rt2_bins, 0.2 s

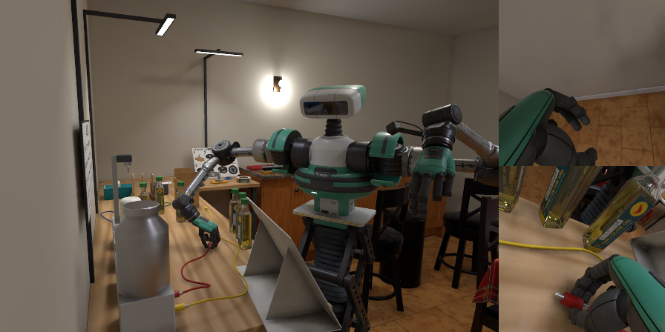R 257 -426 16, -7 0 -100, -56 83 4, 12, tips 15 32 125, 24 59 125, 6 59 125, -10 40 65, -21 39 59. L 445 374 355, 0 0 -100, -100 -3 0, 32, tips 15 -23 124, 24 -70 125, 6 -70 125, -10 -40 66, -22 -40 60. Base. Camera 1226 476 547, -80 -58 -15, -59 81 1

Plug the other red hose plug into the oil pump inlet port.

0 128 128 129 128 128 128 254 128 132 126 128 125 127 128 126 127 128 128 127 128 128 127 128 128 128 128 128 128 170 128 128 128 128 128 128 128 128 128 128 128 128 128 128 128 128 128 128
